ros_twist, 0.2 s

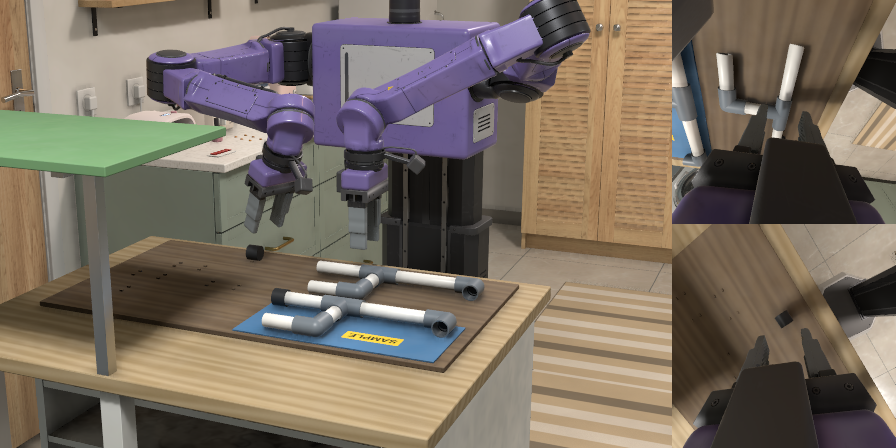R 411 -103 90, -13 -36 -92, -95 32 0, 48. L 413 100 86, 0 0 -100, -100 -9 0, 46. Base. Camera 1968 907 595, -84 -47 -27, -48 88 -1

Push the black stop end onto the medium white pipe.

right_twist: {linear: {x: -0.039, y: -0.059, z: -0.001}, angular: {x: 0.12, y: 0.00, z: 1.16}}
right_gripper: {position: 0.048}
left_twist: {linear: {x: 0.001, y: 0.001, z: 0.002}, angular: {x: 0.00, y: 0.00, z: 0.00}}
left_gripper: {position: 0.046}
cmd_vel: {linear: {x: 0.000, y: 0.000}, angular: {z: 0.00}}
